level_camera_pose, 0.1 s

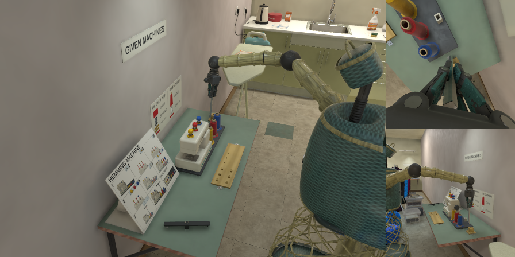R 149 953 1955, -2 100 0, -44 -1 90, 6. Base. Camera 1933, 1 54 84, 100 -2 0
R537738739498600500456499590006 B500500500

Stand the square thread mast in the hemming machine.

R531737727497600499456500590000
